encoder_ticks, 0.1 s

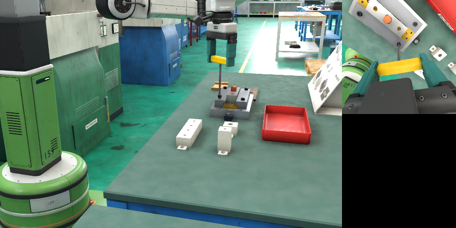R joints -51 83 78 115 -89 -104 -114, 713 -34 186, 0 0 -100, 77 -63 0, 83. Torso joints 387. Base. Camera 911 -1238 398, -28 91 -31, 96 29 -1
1471,2994,2933,3352,1038,864,754,83,387,0,0,2048

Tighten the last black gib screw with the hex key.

1469,2993,2941,3353,1044,871,866,73,387,0,0,2048
